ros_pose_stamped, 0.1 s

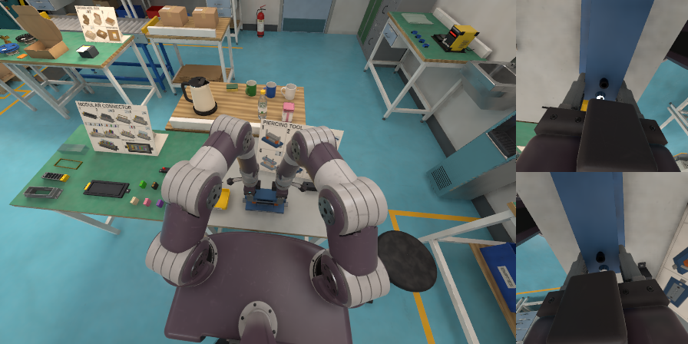R 405 -61 96, 0 0 -100, 100 0 0, 56. L 404 83 96, 0 0 -100, -100 0 0, 56. Base. Camera 13 7 913, 54 6 -84, 10 -99 0
right_pose: {position: {x: 0.4046, y: -0.0608, z: 0.0961}, orientation: {x: -0.707, y: -0.708, z: -0.001, w: 0.001}}
right_gripper: {position: 0.0560}
left_pose: {position: {x: 0.4044, y: 0.0825, z: 0.0963}, orientation: {x: -0.708, y: 0.707, z: 0.001, w: 0.002}}
left_gripper: {position: 0.0560}
base: {forward: 0.0000, left: 0.0000, turn_left: 0.000}

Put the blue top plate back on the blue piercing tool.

right_pose: {position: {x: 0.4040, y: -0.0611, z: 0.0977}, orientation: {x: -0.706, y: -0.708, z: -0.002, w: 0.002}}
right_gripper: {position: 0.0459}
left_pose: {position: {x: 0.4044, y: 0.0827, z: 0.0981}, orientation: {x: -0.709, y: 0.705, z: 0.001, w: 0.003}}
left_gripper: {position: 0.0458}
base: {forward: 0.0000, left: -0.0001, turn_left: 0.000}
